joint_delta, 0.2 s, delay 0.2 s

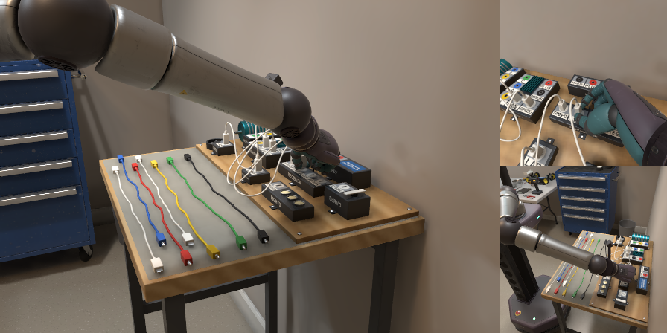R joints 49 90 62 64 -24 27 -16, 712 -55 863, 0 61 -79, 100 3 2, 0, tips 19 38 123, 19 61 125, 6 45 62, -10 43 56, -22 42 51. Torso joints 751. Base. Camera 265 -842 1190, 36 87 -34, 92 -39 -2

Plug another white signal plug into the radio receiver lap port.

R497486495504493505550500t499500500i497499500m500500500r500500500l500500500 B500500500
